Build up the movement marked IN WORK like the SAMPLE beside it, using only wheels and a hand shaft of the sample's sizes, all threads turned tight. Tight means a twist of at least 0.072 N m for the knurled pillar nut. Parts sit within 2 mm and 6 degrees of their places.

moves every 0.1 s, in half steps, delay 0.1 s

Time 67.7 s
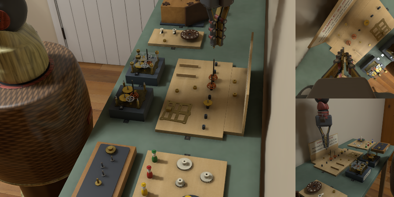C540 R543649495500600500412500452002e461515479

R400492459
R383496451
R378496449
R379496451
R381498451
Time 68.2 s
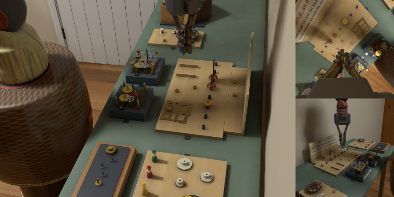C540 R516647483501600500412501452002e443505474

R381498451
R383498451
R391498456
R406502462
R436518472
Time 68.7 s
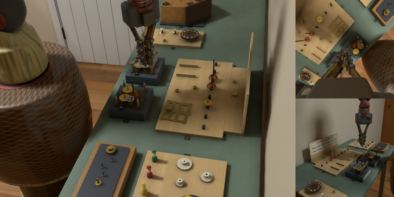C540 R487648472501600500412501452002e421499469

R465538482
R487558492
R496566497
R498556498
R498538498
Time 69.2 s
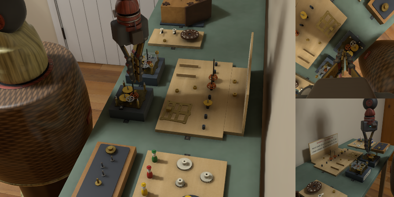C540 R480659469499600500412499452002e425502468

R496518499
R496504499
hold
hold
hold
hold
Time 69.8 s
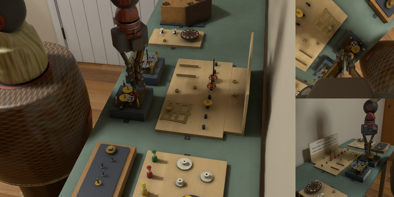C540 R480664469500600500412500452002e429504468

hold
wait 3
R498502498
R498506498
R496506499
hold
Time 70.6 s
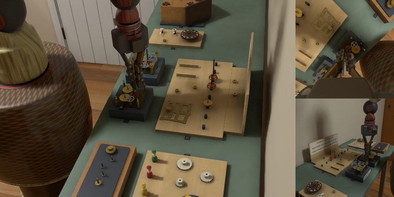C540 R480665469500600500412499452002e430504468

R496498499
R498498498
R498500498
R498502498
R498502498
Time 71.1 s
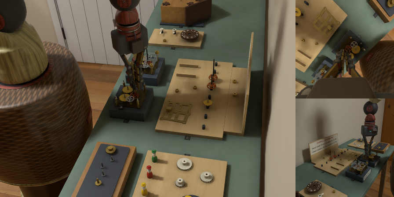C540 R480666469500600500412499452002e430505468

R498502498
hold
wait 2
R498500498
R498502498500500500510
R500500498500500500506
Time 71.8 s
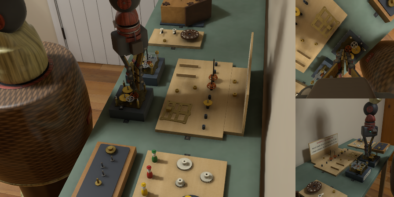C540 R480667469500600500412500452002e431505468

hold
hold
R498498498
hold
hold
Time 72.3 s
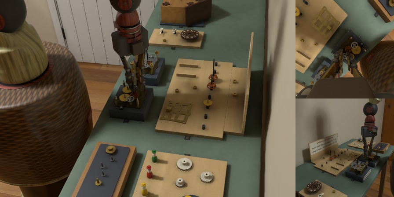C540 R480667469499600500412499452012e432505468

hold
R498484498
R498466498
R498440498
R500426498502498500510
R507430493502492500500
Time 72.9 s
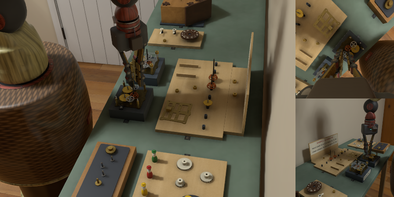C540 R480662469500600500412500452012e426502468

R518448486500482500500
R544472470500462500500
R567488457500442500500
R584498447500428500500
R586500444498422500500
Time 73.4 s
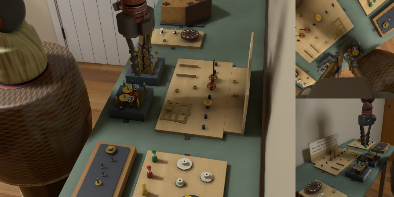C540 R488651464500600501427501432019e423500467

R568506453498434500500
R546514466500452498500
R524534481500474498500
R507554491
R500568498
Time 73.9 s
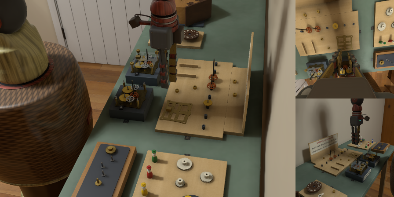C540 R504654454499600501467501406022e438505462

R498568500
R498554500500500498500
R496538501
R498516498
hold
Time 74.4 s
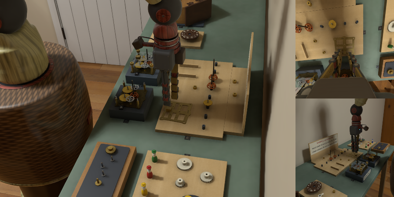C540 R504670454500600500468500405022e449512461

hold
hold
hold
R500512498
R500524498
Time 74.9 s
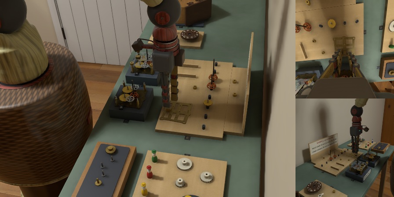C540 R504671454500600500468500405022e449512461

R498530498
R498524498
R496514499
hold
hold
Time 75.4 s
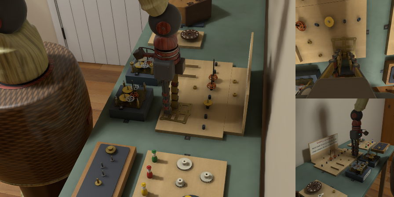C540 R504677453500600500468500405022e454516460

R498496500500500500478
hold
R500498498
hold
hold
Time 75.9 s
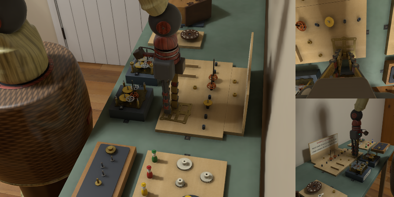C540 R504677453500600500468500405020e454516460

hold
hold
hold
hold
hold
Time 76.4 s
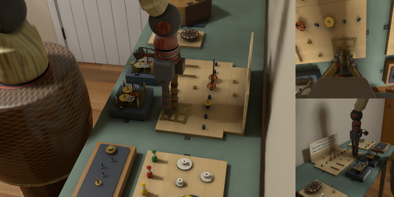C540 R504677453500600500468500405011e454516460

hold
hold
R498480500
R498460500
R498430498
R496408499
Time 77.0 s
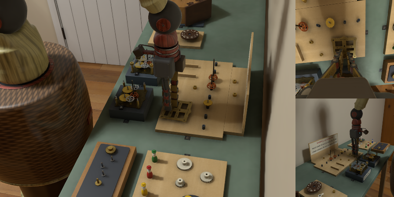C540 R505674453500600500468500405011e451514460

R500396498
R494406501
R475434507500498502500
R452462516
R417484529500496500500
